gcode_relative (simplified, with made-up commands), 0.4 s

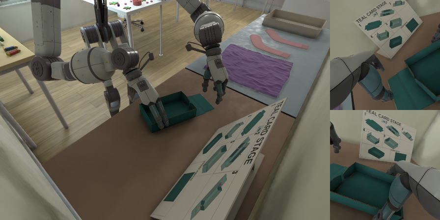R 678 -89 40, 14 22 -96, 98 -20 9, 119, tips 21 -25 145, 30 134 151, 6 133 152. L 744 159 67, 5 -5 -100, -98 18 -5, 51, tips 21 -7 153, 21 -104 154, 8 -54 93. Base. Camera 1136 -378 596, -57 41 -71, 57 82 2

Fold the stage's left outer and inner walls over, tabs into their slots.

T1 G91 G1 X0.3 Y0.2 Z-0.3
T1 M100 (thumb) 0.0 0.4 0.4
T1 M100 (index) 0.0 -1.7 1.4
T1 M100 (middle) 0.0 -2.2 2.1
T2 G91 G1 X3.8 Y15.5 Z-12.6 A0.4 B-0.3 C0.5 S30.2
T2 M100 (thumb) 2.2 -12.3 -19.6
T2 M100 (index) 2.3 8.0 -13.7
